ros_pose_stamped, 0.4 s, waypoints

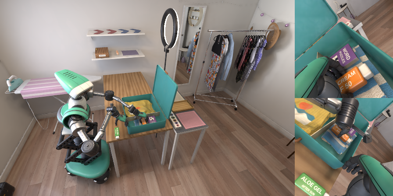R 422 -207 940, -20 -1 -98, 98 7 -20, 69, tips 15 5 124, 21 89 125, 4 88 125, -12 89 122, -28 91 109. L 670 -119 825, 9 -1 -100, -100 4 -9, 40, tips 15 -17 124, 21 -71 125, 4 -72 125, -12 -71 121, -27 -88 110. Base. Camera 394 -1147 1895, 23 78 -58, 96 -27 2
right_pose: {position: {x: 0.4219, y: -0.2067, z: 0.9400}, orientation: {x: -0.680, y: -0.726, z: 0.074, w: 0.070}}
right_gripper: {position: 0.0686}
right_thumb: {thumb_x: 0.0154, thumb_y: 0.0051, thumb_z: 0.1241}
right_index: {index_x: 0.0208, index_y: 0.0889, index_z: 0.1253}
right_middle: {middle_x: 0.0038, middle_y: 0.0884, middle_z: 0.1253}
right_ring: {ring_x: -0.0122, ring_y: 0.0895, ring_z: 0.1218}
right_little: {little_x: -0.0277, little_y: 0.0906, little_z: 0.1088}
left_pose: {position: {x: 0.6698, y: -0.1189, z: 0.8246}, orientation: {x: -0.694, y: 0.719, z: -0.033, w: 0.029}}
left_gripper: {position: 0.0395}
left_thumb: {thumb_x: 0.0147, thumb_y: -0.0168, thumb_z: 0.1244}
left_index: {index_x: 0.0209, index_y: -0.0711, index_z: 0.1250}
left_middle: {middle_x: 0.0038, middle_y: -0.0715, middle_z: 0.1251}
left_ring: {ring_x: -0.0125, ring_y: -0.0714, ring_z: 0.1212}
left_little: {little_x: -0.0274, little_y: -0.0883, little_z: 0.1095}
base: {forward: 0.0000, left: 0.0000, turn_left: 0.000}

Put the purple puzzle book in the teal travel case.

right_pose: {position: {x: 0.4221, y: -0.2068, z: 0.9400}, orientation: {x: -0.680, y: -0.726, z: 0.074, w: 0.070}}
right_gripper: {position: 0.0691}
right_thumb: {thumb_x: 0.0154, thumb_y: 0.0048, thumb_z: 0.1241}
right_index: {index_x: 0.0209, index_y: 0.0882, index_z: 0.1254}
right_middle: {middle_x: 0.0038, middle_y: 0.0882, middle_z: 0.1253}
right_ring: {ring_x: -0.0123, ring_y: 0.0893, ring_z: 0.1218}
right_little: {little_x: -0.0277, little_y: 0.0906, little_z: 0.1090}
left_pose: {position: {x: 0.6697, y: -0.1190, z: 0.8233}, orientation: {x: -0.694, y: 0.719, z: -0.033, w: 0.029}}
left_gripper: {position: 0.0419}
left_thumb: {thumb_x: 0.0147, thumb_y: -0.0159, thumb_z: 0.1243}
left_index: {index_x: 0.0210, index_y: -0.0730, index_z: 0.1250}
left_middle: {middle_x: 0.0037, middle_y: -0.0732, middle_z: 0.1253}
left_ring: {ring_x: -0.0125, ring_y: -0.0731, ring_z: 0.1213}
left_little: {little_x: -0.0275, little_y: -0.0894, little_z: 0.1095}
base: {forward: 0.0001, left: 0.0002, turn_left: 0.000}
